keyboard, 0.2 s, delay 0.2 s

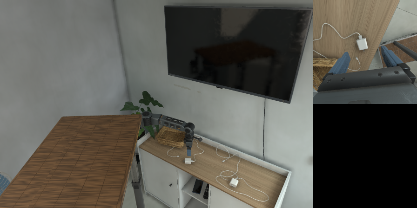R 169 1268 1396, 0 100 0, -21 0 -98, 94. Camera 1420, -4 50 86, 100 8 0

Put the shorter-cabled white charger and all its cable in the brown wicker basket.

> f1 w2
